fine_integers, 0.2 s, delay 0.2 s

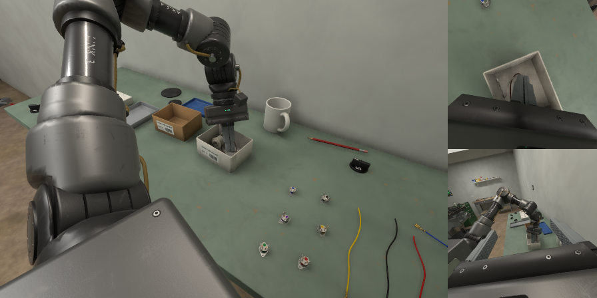R 445 83 1248, -20 98 -7, 98 20 4, 110. L 403 420 893, -17 -40 -90, -92 40 0, 0. Camera 103 67 1286, 47 59 -65, 78 -62 0
44531,8272,124803,-10844,-13801,-10631,11000,40295,41964,89265,15054,-22977,3477,45

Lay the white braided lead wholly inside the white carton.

44527,8245,124805,-10839,-13796,-10634,11000,39320,41009,87945,12082,-24823,2556,0
